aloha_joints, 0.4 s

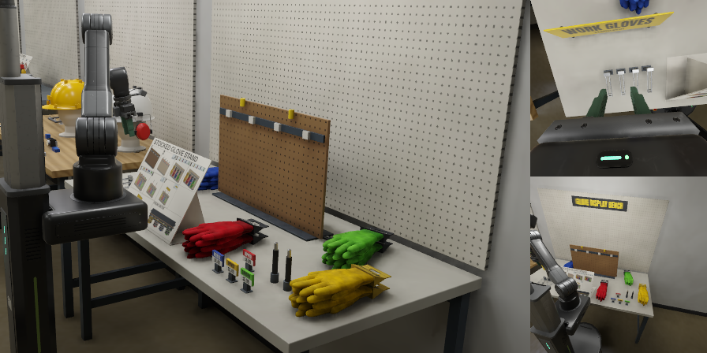R joints -70 52 63 -11 61 74, 376 560 249, 18 0 -98, 1 -100 0, 42. Torso joints 535. Base. Camera -513 -1746 718, 54 80 -25, 83 -55 4
[-1.216, 0.912, 1.102, -0.195, 1.069, 1.297, 0.38, 0.535, 0.000, 0.000, 0.000]

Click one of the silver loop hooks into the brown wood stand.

[-1.229, 1.082, 1.057, -0.249, 0.937, 1.347, 0.38, 0.535, 0.000, 0.000, 0.000]
